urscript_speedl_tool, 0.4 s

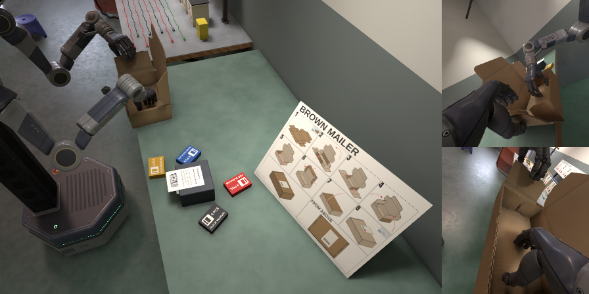R -324 821 892, 1 100 0, 2 0 100, 68, tips 15 6 125, 21 89 125, 4 89 125, -12 91 122, -28 91 108. L -423 721 1098, 42 81 -41, -58 59 57, 49, tips 15 -14 124, 21 -78 125, 4 -78 125, -12 -78 122, -27 -81 109. Base. Camera 838, 0 77 64, 100 0 0

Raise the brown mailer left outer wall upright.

speedl(in_tool([0.000, 0.000, 0.000, 0.00, 0.00, 0.00]), a=5) # right
rq_move(67) # right
set_thumb([0.000, 0.000, 0.000]) # right
set_index([0.000, 0.000, 0.000]) # right
set_middle([0.000, 0.000, 0.000]) # right
set_ring([0.000, 0.000, 0.000]) # right
set_little([0.000, 0.000, 0.000]) # right
speedl(in_tool([0.030, -0.143, 0.044, -0.15, 0.20, 0.29]), a=5) # left
rq_move(134) # left
set_thumb([0.000, -0.003, 0.000]) # left
set_index([0.000, 0.000, 0.000]) # left
set_middle([0.000, 0.000, 0.000]) # left
set_ring([0.000, 0.000, 0.000]) # left
set_little([0.000, 0.000, 0.000]) # left
set_base([0.000, 0.000, 0.000])
